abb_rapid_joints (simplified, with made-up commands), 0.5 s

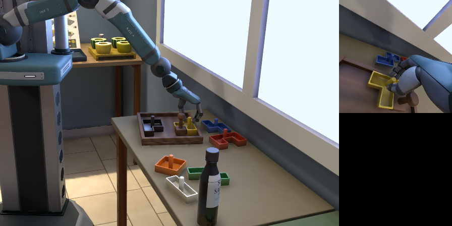R joints -86 60 80 3 9, 84 686 59, -9 2 -100, 19 98 0, 22, tips 16 29 124, 24 66 126, 6 65 125. Torso joints 633. Base. Camera 1595 563 647, -94 3 -35, 2 100 4
MoveAbsJ [-86.3,60.1,79.9,2.6,9.1], v10, fine, tool0;
g_MoveTo 21.9;
Set_thumb [15.6,28.6,124.4];
Set_index [24.1,65.8,125.8];
Set_middle [6.3,65.3,125.4];
Set_torso [633.0];
Set_base [0.0,0.0,0.0];

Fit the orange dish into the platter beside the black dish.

MoveAbsJ [-84.3,51.2,84.0,7.4,8.5], v150, fine, tool0;
g_MoveTo 26.7;
Set_thumb [15.6,25.8,124.4];
Set_index [24.1,67.6,125.9];
Set_middle [6.3,67.6,125.4];
